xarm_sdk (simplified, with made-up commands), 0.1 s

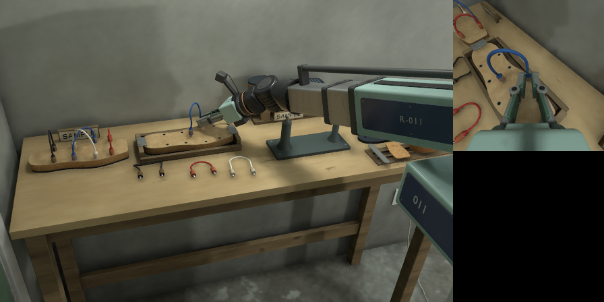R 375 -681 59, 65 -52 -55, -62 -78 0, 11. Camera 622 396 713, -23 -79 -57, -96 27 2
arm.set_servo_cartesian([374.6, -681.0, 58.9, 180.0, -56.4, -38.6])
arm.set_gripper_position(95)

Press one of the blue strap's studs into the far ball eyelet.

arm.set_servo_cartesian([376.0, -682.4, 45.9, 180.0, -55.7, -38.5])
arm.set_gripper_position(1)
